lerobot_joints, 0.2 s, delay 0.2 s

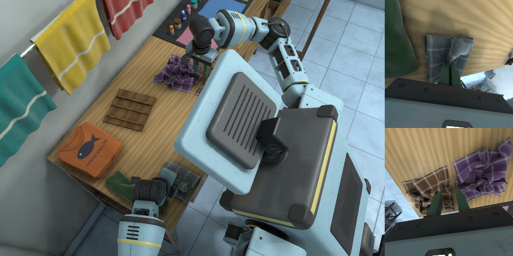R joints 140 58 -80 102 101 -109 -37, 510 -325 909, 0 0 -100, 99 -10 0, 31. L joints 134 54 -88 126 109 -68 64, 423 119 832, -5 -48 -88, -10 -87 48, 3. Torso joints 229. Base. Camera 217 372 1811, 21 -43 -88, -91 -41 -2
{"right_j1.pos": 139.8, "right_j2.pos": 57.6, "right_j3.pos": -79.6, "right_j4.pos": 102.2, "right_j5.pos": 101.4, "right_j6.pos": -108.7, "right_j7.pos": -36.8, "right_grip.pos": 28, "left_j1.pos": 133.7, "left_j2.pos": 53.6, "left_j3.pos": -87.6, "left_j4.pos": 126.1, "left_j5.pos": 109.4, "left_j6.pos": -67.6, "left_j7.pos": 64.3, "left_grip.pos": 3, "t1.pos": 229.1, "forward.pos": 0.0, "left.pos": 0.0, "turn_left.pos": 0.0}

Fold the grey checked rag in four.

{"right_j1.pos": 139.8, "right_j2.pos": 57.5, "right_j3.pos": -79.7, "right_j4.pos": 102.2, "right_j5.pos": 101.4, "right_j6.pos": -108.8, "right_j7.pos": -36.8, "right_grip.pos": 28, "left_j1.pos": 132.5, "left_j2.pos": 54.6, "left_j3.pos": -87.6, "left_j4.pos": 126.4, "left_j5.pos": 108.9, "left_j6.pos": -66.2, "left_j7.pos": 63.1, "left_grip.pos": 4, "t1.pos": 229.1, "forward.pos": -0.1, "left.pos": 0.1, "turn_left.pos": 0.0}
